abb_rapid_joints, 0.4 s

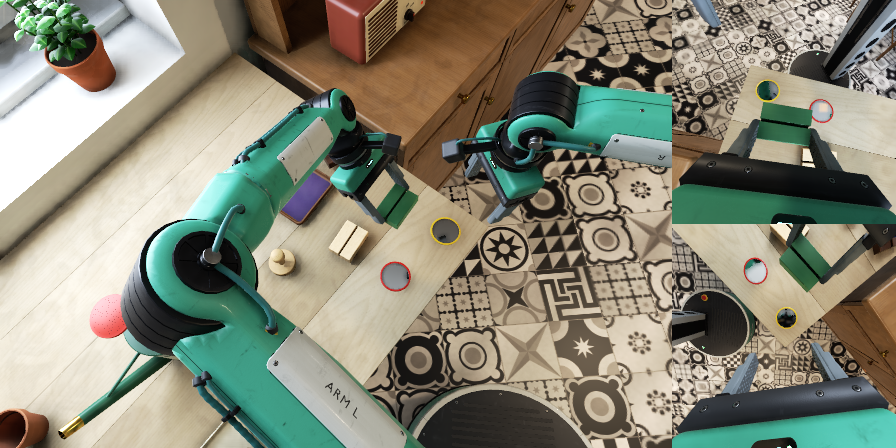R joints 105 -11 -100 68 -69 80 -37, 550 219 174, -3 8 -100, 92 38 0, 78. L joints -57 130 28 86 154 -72 59, 562 369 101, -29 -51 -81, -85 52 -3, 69. Torso joints 621. Camera 234 383 816, 36 11 -93, 9 -99 -8
T_ROB_R: MoveAbsJ [104.8,-11.0,-100.2,67.7,-68.6,79.5,-36.6], vmax, fine, tool0;
T_ROB_R: g_MoveTo 78.0;
T_ROB_L: MoveAbsJ [-56.5,130.4,28.2,85.5,154.2,-72.3,58.9], vmax, fine, tool0;
T_ROB_L: g_MoveTo 69.0;
Set_torso [621.0];

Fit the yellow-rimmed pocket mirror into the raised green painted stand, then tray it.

T_ROB_R: MoveAbsJ [97.8,-16.7,-104.5,62.2,-72.5,74.4,-36.6], vmax, fine, tool0;
T_ROB_L: MoveAbsJ [-49.1,120.0,25.7,90.7,155.1,-68.6,70.7], vmax, fine, tool0;
T_ROB_L: g_MoveTo 49.9;
